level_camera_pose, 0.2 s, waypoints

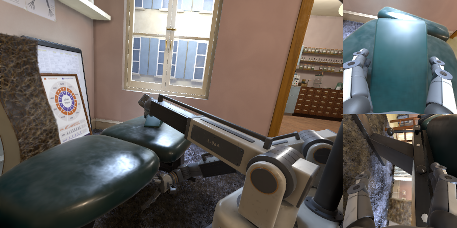R -74 533 631, -79 17 -59, -13 -99 -10, 126, tips 0 -75 146, 12 74 147, -12 74 147. L -78 286 1097, 19 52 83, 98 -13 -15, 126, tips 0 75 145, 12 -74 147, -12 -74 147. Camera 873, 2 24 97, 100 -10 0
R481633408421517441487401490126t500500500i500500500m500500500 L481572524519552583598487485126t500500500i500500500m500500500

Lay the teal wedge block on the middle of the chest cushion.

R482633408 L481572524519552583598487485122t500492500i500508500m500508500
